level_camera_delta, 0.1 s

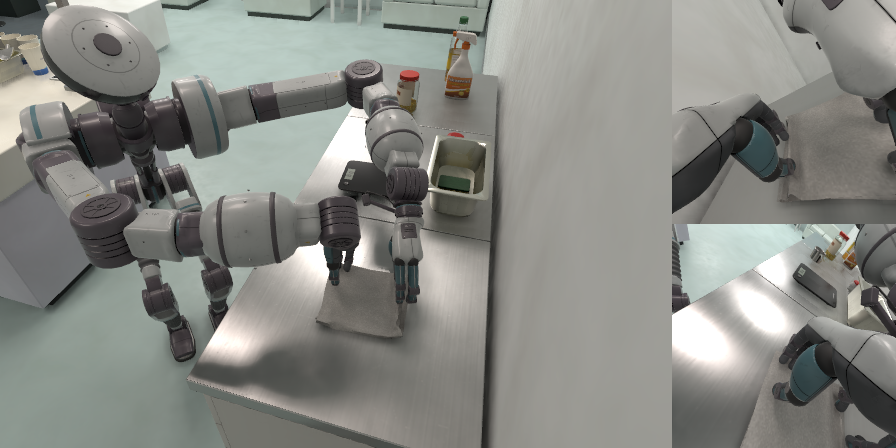R 5 775 716, -4 99 -12, 25 13 96, 37, tips 21 30 153, 30 88 155, 6 86 154. L 152 774 655, 0 95 -31, -3 31 95, 36, tips 21 -30 153, 30 -86 154, 6 -87 154. Camera 805, 0 66 75, 100 0 0

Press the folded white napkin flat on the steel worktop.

R501490501500500500499t500500500i500498499m500501500 L500488500500500500501t500502500i500500500m500500501
